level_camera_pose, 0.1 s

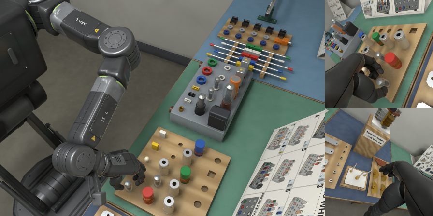R -328 560 99, 0 100 0, 72 0 -70, 96, tips 15 -12 123, 21 106 124, 4 106 125, -13 107 122, -28 104 102. L -98 763 363, 0 100 0, -89 0 -46, 30, tips 15 -25 124, 24 -69 125, 6 -70 125, -10 -40 66, -21 -39 59. Base. Camera 807, 0 77 64, 100 1 0
R418640275500600500572500430096t500500500i500500500m500500500r500500500l500500500 L476691341500600500411500454030t500500500i500500500m500500500r500500500l500500500 B500500500

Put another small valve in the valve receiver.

L476692341500600500411500454029i500501500
